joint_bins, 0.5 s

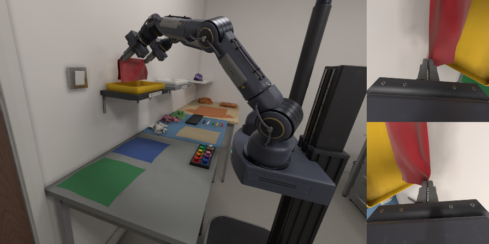R joints -2 41 27 50 -56 52 -64, 746 -178 500, 77 0 -63, 63 0 77, 2. L joints -25 50 5 39 -46 55 -58, 748 34 502, 77 -1 -63, -63 0 -77, 2. Torso joints 539. Base. Camera 201 780 480, 27 -91 -31, -95 -31 8

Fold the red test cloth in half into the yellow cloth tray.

126 138 128 111 128 127 121 5 130 141 130 106 130 131 119 8 128 128 128 128
